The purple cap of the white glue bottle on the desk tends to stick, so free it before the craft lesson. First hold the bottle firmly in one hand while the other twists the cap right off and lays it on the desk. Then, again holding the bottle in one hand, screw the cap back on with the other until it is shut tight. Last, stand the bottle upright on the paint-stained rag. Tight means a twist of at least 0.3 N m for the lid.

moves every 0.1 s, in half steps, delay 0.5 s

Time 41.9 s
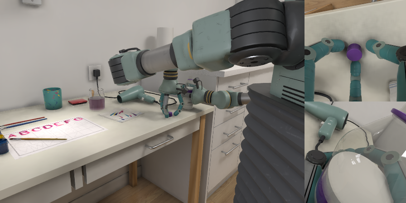C516 R534558510422500562562500578000t500494641i505502641m496503640e630538427 L520572469500600500459500409041t500529646i525485646m476486646e482518410

L502454497t500492498i489506497m510506497
L501454498t500503501i502499501m498499501
L501458498t500505501
L501470498
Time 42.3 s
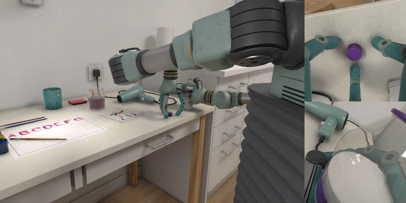C516 R534558510422500562562500578000t500494641i505502641m496503640e630538427 L520572469500600500459500409056t500536646i531482646m469482646e482518410

hold
L502490497
hold
hold
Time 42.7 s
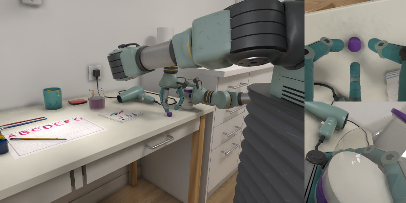C516 R534558510422501562562500578000t500494641i505502641m496503640e630538427 L520565469500600500459500409045t500532646i526485646m474485645e481514411

hold
hold
hold
L502498501
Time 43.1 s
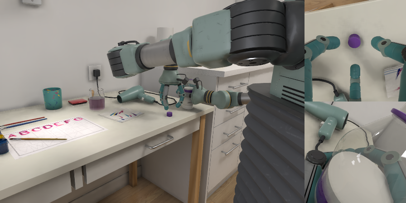C516 R534558510422500562562500578000t500494641i505502641m496503640e630538427 L519563469500600500459500409054t500536646i530483647m470483647e481512411

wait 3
L501508498i499501500m501501500
L504522498t500496499i494503498m505503498
L504534498t500497500i497501500m503502500
L505538496t500497500i496502499m504502499
L504536498t500493498i491506497m509505497
L505532496t500499500i499501500m501501500
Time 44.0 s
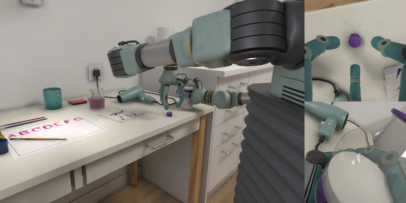C516 R534558510422501562562500578000t500494641i505502641m496503640e630538427 L520563469500600500459500409054t500536646i530483647m470483647e481512411

L504522498t500494499i493504498m507504498
Lt500501501i504497502m496498502
Lt500501501
Lt500499501i500500502m500500502
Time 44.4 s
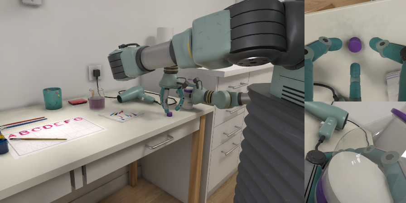C516 R534558510422501562562500578000t500494641i505502641m496503640e630538427 L520567469500600500459500409046t500532646i526485646m474485646e481515411

Lt500496501
Li496503500m504502500
Lt500495500i495503500m504502500
Lt500494500i495503500m504502500
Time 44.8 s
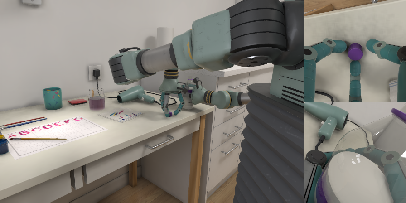C516 R534558510422501562562500578000t500494641i505502641m496503640e630538427 L520572469500600500459500409034t500527645i521488645m479488645e482517410

Lt500494500i495503500m504502500
Lt500495500i495503500m504503500
Lt500495500i495503500m504503500
Lt500494500i495503500m504503500
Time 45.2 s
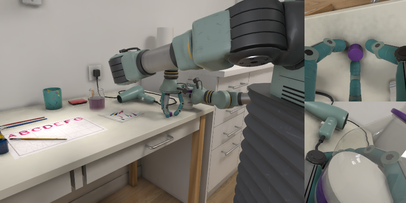C516 R534558510422501562562500578000t500494641i505502641m496503640e630538427 L520572469500600500459500409034t500526647i521488647m478488647e482517410

Lt500494497i493504496m507504496
Lt500489494i486508491m514508492
Lt500485491i480511486m520511487
Li481510488
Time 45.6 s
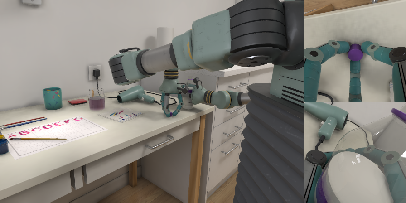C516 R534558510422501562562500578000t500494641i505502641m496503640e630538427 L520572469500600500459500409022t500519647i516491647m483490647e482517410

Lt500486493i482510489m519511489
Lm518511489
Li482509489
hold
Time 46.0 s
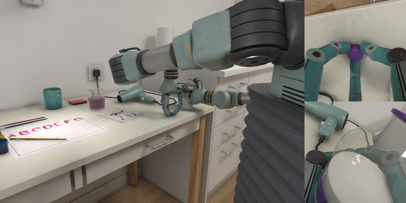C516 R534558510422500562562500578000t500494641i505502641m496503640e630538427 L520572469500600500459500409018t500517647i514492647m484491647e482517410

hold
L501472498
L501442498
L501402498
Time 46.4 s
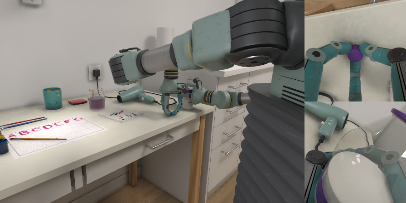C516 R534558510422501562562500578000t500494641i505502641m496503640e630538427 L520572469500600500459500409017t500516646i514493646m484491646e482517410

L501376498
L501358498
L503348499
L504346500
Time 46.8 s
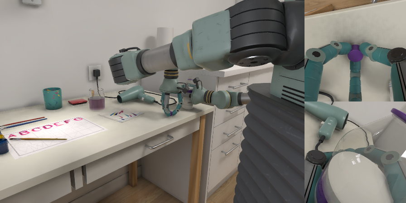C516 R534558510422501562562500578000t500494641i505502641m496503640e630538427 L520570469500600500459500409017t500516646i513492646m484491646e482517410

L510350506500498500500
L531370529500490500500
L555396556500480500500
L578436582500470500500
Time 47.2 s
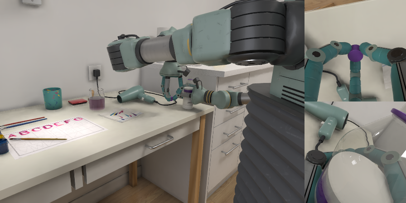C516 R534558510422501562562500578000t500494641i505502641m496503640e630538427 L520552469500600500459500409017t500516646i513492646m484491646e481508412

L592470598499466502500
L598494604501464503500
L594504602502464501500
L579512585502470501500
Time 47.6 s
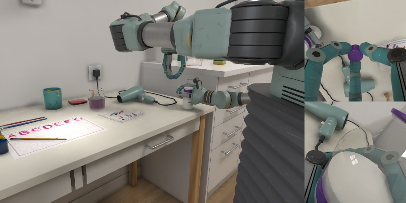C516 R534558510422500562562500578000t500494641i505502641m496503640e630538427 L522530471501600500462500408017t500516646i513492646m484491646e482493415

L559516563502476501500
L538514538
hold
Lt500487493i482508489m519511488
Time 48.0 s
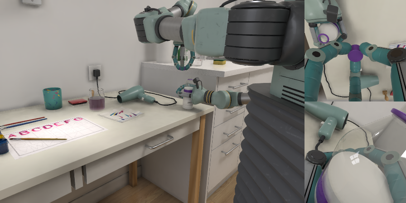C516 R534558510422501562562500578000t500494641i505502641m496503640e630538427 L536524487500600499479499402017t500516646i513492646m484491646e499486428

hold
hold
hold
L501512498
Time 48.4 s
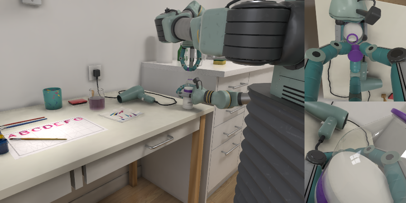C516 R534558510422501563563500578000t500494641i505502641m496503640e630538427 L545527497500600499491499400017t500516646i513492646m484491646e515486435

L501524498
L501532498
L501530498
L501528498
L501526498
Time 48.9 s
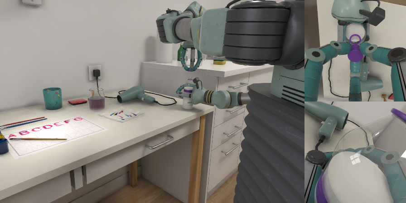C516 R534558510422501562562500578000t500494641i505502641m496503640e630538427 L545527498500600500492500400017t500516646i513492646m484491646e517486436

L502518497
hold
L501514498500500500500
hold
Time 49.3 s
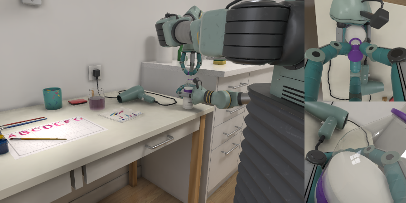C516 R534558510422501562562500578000t500494641i505502641m496503640e630538427 L545532498500600500492500400017t500516646i513492646m484491646e516489436

Lt500488495i483508492m520511489
hold
L501510498
L501498498
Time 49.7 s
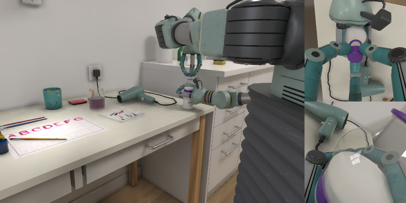C516 R534558510422500562562500578000t500494641i505502641m496503640e630538427 L545533498500600500492500400017t500515645i513492645m484491646e516491436

L501482498
L501470498
L501460498i482508490m520511488
L502464497
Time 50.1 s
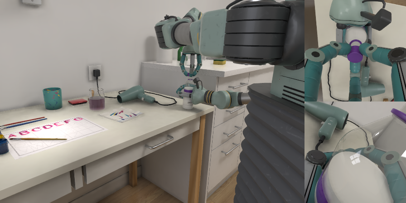C516 R534558510422500562562500578000t500494641i505503641m496503640e630538427 L545533498500600500492500400017t500515645i513492645m484490646e516491436

hold
hold
hold
L502496497
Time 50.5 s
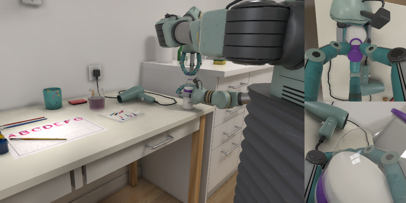C516 R534558510422501562562500578000t500494641i505502641m496503640e630538427 L545531498500600500492500400017t500516646i513492646m484491646e516490436

hold
hold
hold
hold
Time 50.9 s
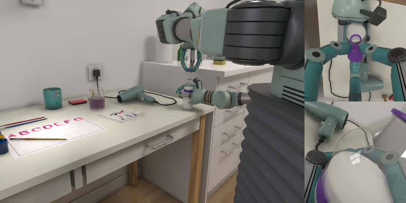C516 R534558510422501562562500578000t500494641i505502641m496503640e630538427 L545528498500600500492500400017t500516646i513492646m484491646e517487436

L500498496
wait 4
L505510496
L505522496
L505528496
L504528498
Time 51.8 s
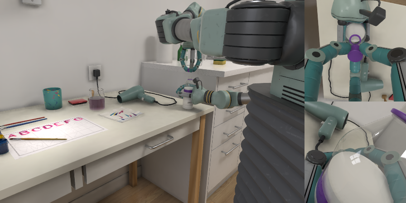C516 R534558510422501562562500578000t500494641i505502641m496503640e630538427 L545528498500600500492500400017t500516646i513492646m484491646e516487436

L502526497
L502522497
L502514497
hold
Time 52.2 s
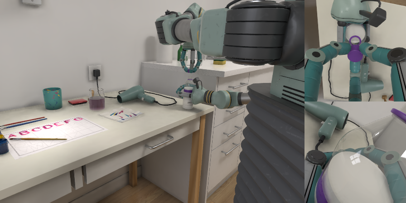C516 R534558510422501562562500578000t500494641i505502641m496503640e630538427 L545529497500600500491500400017t500516646i513492646m484491646e516488436

L501502498
hold
hold
L501500498500542500500
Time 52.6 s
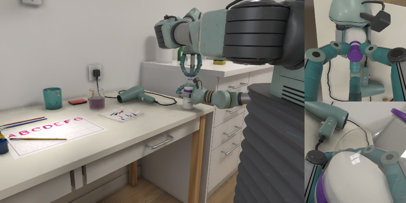C516 R534558510422501562562500578000t500494641i505502641m496503640e630538427 L546534497500600500492500400017t500516646i513492646m484491646e515491435

L502500497500584500500
L502500497500618500500
L502500497500632500500
L501500498500638500500
L501500498500640500500t499487494m520509489
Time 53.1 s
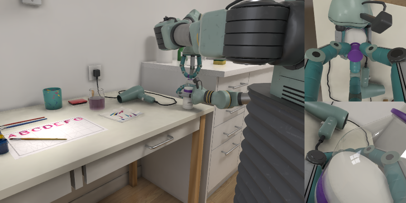C516 R534558510422501562562500578000t500494641i505502641m496503640e630538427 L546535497500600500492500400017t500516646i513492646m484491646e515492435

L501500498500640500500
L501500498500640500500
L503500499500642500500
L503500499500642500500
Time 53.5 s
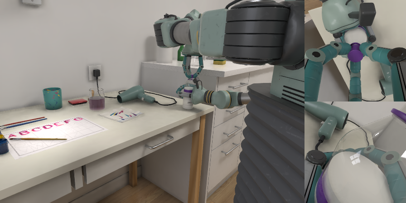C516 R534558510422501562562500578000t500494641i505502641m496503640e630538427 L546535497500600500444500417017t500516646i513492646m484491646e514490435

L503500499500642500500
L504500498500640500500
L504500498500640500500
L504500498500640500500
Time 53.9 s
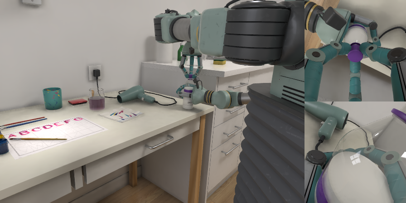C516 R534558510422501562562500578000t500494641i505503641m496503640e630538427 L545535497500600500402500478017t500516646i513492646m484491646e514486435

L504500498500642500500
L504500498500642500500e508496503
L504500498500642500500
L504500498500640500500
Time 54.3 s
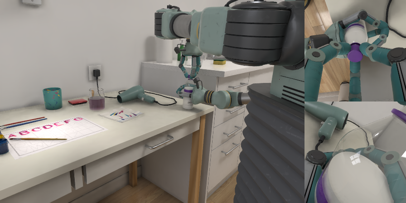C516 R534558510422500562562501578000t500494641i505503641m496503640e630538427 L545535497500600500414500551017t500516646i513492646m485491646e514483434

L502500497500640500500
L502500497498640499500
L502500497498640499500
L504500498498640499500
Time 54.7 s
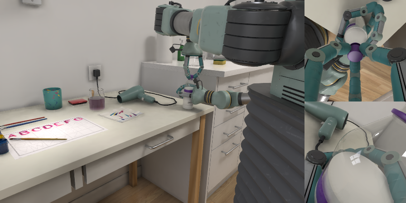C516 R534558510422500562562500578000t500494641i505503641m496503640e630538427 L545535498500600500473500596017t500516646i513492646m484491646e514481434

L502500497500640500500
L503500495500634500500
L503500495500598500500
L502500497500558500500
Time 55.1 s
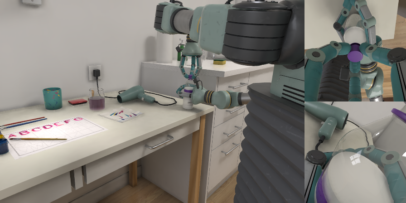C516 R534558510422500562562500578000t500494641i505502641m496503640e630538427 L545536498500600500547500588017t500516646i513492646m484491646e514479434

hold
Lt499488494i484512489m522507488
Lt499488494i484513490m522506488
Lt499488494m523505488
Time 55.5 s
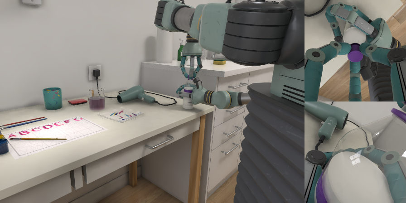C516 R534558510422500562562500578000t500494641i505502641m496503640e630538427 L545536498500600500595500533017t500516646i513492646m484491646e515477434

L502500497498502499500t499485492i481515487m527507485
L502500497498514499500t499476486i471521476m536513474
L502500497500530500500t499476486
L503498495500542500500t498477486i472522476
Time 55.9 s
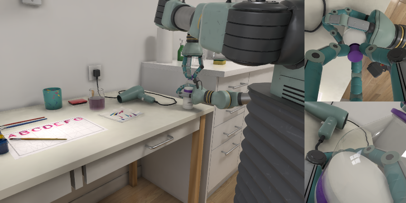C516 R534558510422500563563500578000t500494641i505502641m496503640e630538427 L545536498500600500600500508017t500516646i512489646m483493646e515476434

L503498495500548500500t498477486m536512474
L502498497500550500500t498477486i472523476
L502498497500550500500t498478486i473524476m537511474
L502498497500552500500t498478487i474525476m537509475
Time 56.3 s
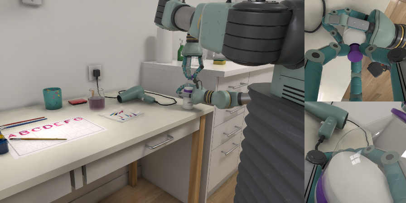C516 R534558510422501563563500578000t500494641i505502641m496503640e630538427 L545536498500600500600500506017t500515646i512490646m484493646e515476434

L500498496500550500500t498478486i475526476m538509474
L502498497500538500500t498477486i477527477m538509474
Lt498477486i477528477m538508474
Lt498477486i478529477m539508474
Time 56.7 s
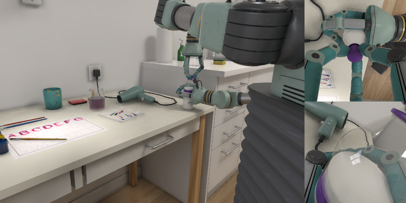C516 R534558510422501563563499578000t500494641i505502641m496503640e630538426 L546536498500600500599500483016t500515645i511488646m483494645e515476434

Lt498477487i478530477m539507474
Lt498477486
Lt498477486i478531476m540506473
L502498494498504499500t498477486i478531476
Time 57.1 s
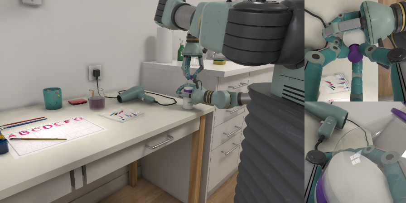C516 R534558510422501563563499578000t500494641i505502641m496503640e629538426 L545536498500600501591500459017t500515645i509487645m483494646e515475433

L502498494498516499500t498478486
L502498494498528499500t497478486m540505473
L503498495500540500500t497477486i477529476m541505473
L502498497500542500500t497478487m541504473
L502498497500534500500t497478487i478530476
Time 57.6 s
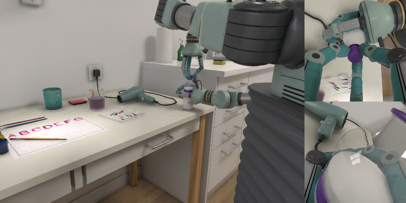C516 R534558510423501563563499577000t500494641i505502641m496503640e629538426 L545536498500600501589500455016t500515645i511489645m483494646e515475434

Rt500528477i463480457 Lt497478487i476532475m539503474
Lt497478487m539502474
Lt497478486i477533474m539501474
Lt497478487i477534474m539500474
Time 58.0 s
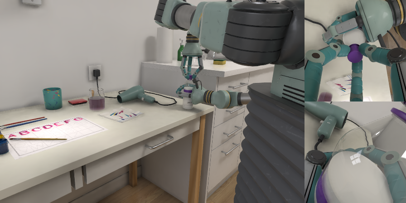C516 R534558510423501563563499577000t500494641i505502641m496503640e629538426 L545536498500600500583500444016t500515645i512489646m484494645e515475433

Lt497478487
Lt498483491i479527481m532501481
Lt499494498i492508496m510502496
Lt500501500i501500500m499500500
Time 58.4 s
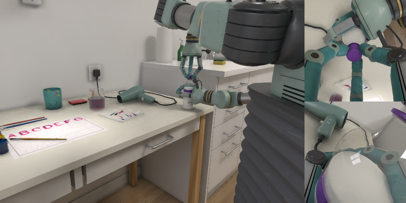C516 R534558510423501563563500577000t500494641i505502641m496503640e629538426 L545536498500600500576500435016t500515645i513488646m485495645e515475433

Lt500502500i502500500m499498500
Lt500503499i504500500m499496500
Lt500504500i504500500m498496500
Lt500513501i513497500m490490501
Lt500516501i515496500m485487501
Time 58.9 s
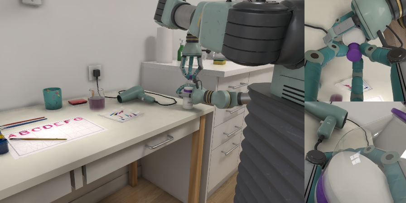C516 R534558510422501563563500578000t500493641i505502641m496503640e629538426 L545536498500600500576500435018t500515646i512486646m483497645e515475433

Lm490491501
Lt500507500
hold
Li501500500
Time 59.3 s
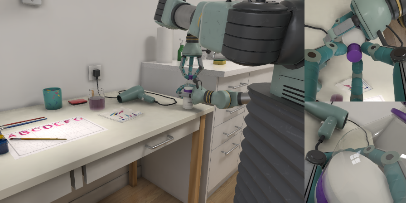C516 R534558510422501563563500578000t500493641i505502641m496503640e630538427 L545536498500600500575500434025t500520646i516486646m481493645e515475433

hold
hold
hold
hold
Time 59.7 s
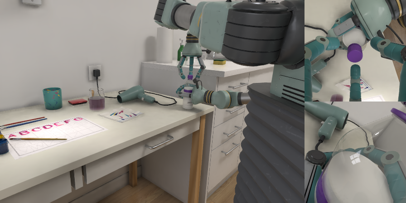C516 R534558510422501562562500578000t500493641i505502641m496503640e630538427 L545536498500600500575500434054t500535646i530482646m469483646e515475433

hold
hold
hold
L502494497
L502490497
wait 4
Lt500498500i498502500m502501500
L501500498t500493499i492505498m509505498
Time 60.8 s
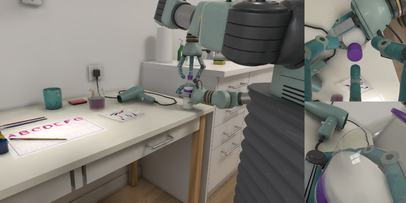C516 R534558510422501563563500578000t500493641i505502641m496503640e630538427 L545535497500600500575500434055t500536646i530482646m469483646e515475433

L501502498t500495500i496503500m504502500
Lt500498500i497502500m503501500
Lt500493498i491505497m508504497
Lt500496500i497502500m503502500
L502498497t500497501i498501501m502501501
Lt500498501i499500502m500500502
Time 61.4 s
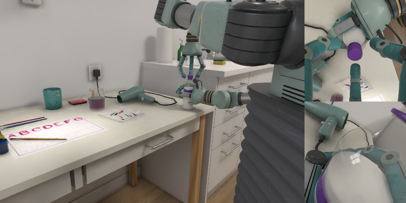C516 R534558510422501562562500578000t500493641i505502641m496503640e630538427 L545535498500600500575500434045t500531646i526485646m474485646e515474433

Lt500496501i498501501m502501501
Lt500495500i496502500m504502500
Lt500495500i496503500m504502500
Lt500495500i496503500m504502500
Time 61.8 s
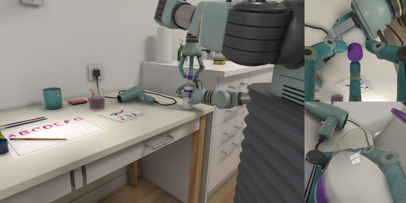C516 R534558510422501562562500578000t500493641i505502641m496503640e630538427 L545536498500600500575500434035t500526646i522488646m478487646e515475433

Lt500495500i496502500m504502500
Lt500495500i496502500m504503500
Lt500497500i499500500m502501500
Lt500494497i491505496m508505496
Lt500488493i483510490m516509490
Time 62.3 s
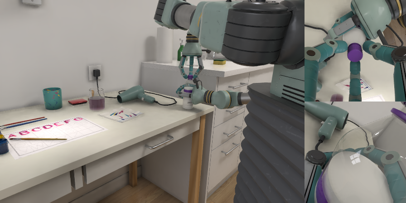C516 R534558510422501562562500578000t500493641i505502641m496503640e630538427 L545536498500600500575500434027t500521647i518489646m481489646e515475433

Lt500483490i478513486m521513486
Lt500484491
Li480511487m520512488
Lt500485492
hold
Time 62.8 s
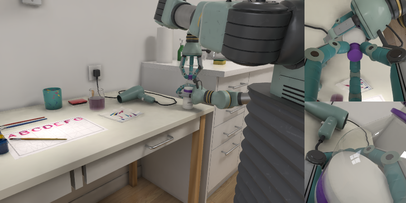C516 R534558510422501563563500578000t500493641i505502641m496503640e630538427 L545536498500600500575500434020t500517647i516491647m484490647e515475433

hold
R504496493t500516490i478488482m521487483
R504494493t500501500i499500500m501500500
R504492493t500499500i501501500m499500500
Rt500499500i501501500m498501500
Rt500498499i502500499m498500499 Li480510488
Rt500491501i509504501m491503501
R504494493t500477503i522511503m478510504
Rt500464503i534518503m466517504
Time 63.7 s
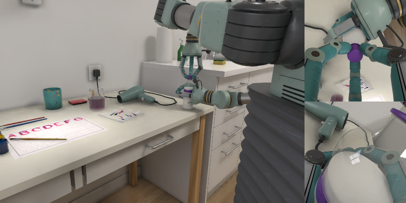C516 R534558510422501563563500578000t500492642i506503642m495503641e630538427 L545536498500600500575500434017t500516646i514493646m485491646e515475433

R504494493t500481503i518509503m482509504
R508494491t500493501i507504501m492505501
R513494487t500496501i505503501m495504501
R517496485t500492500i508505500m492505500
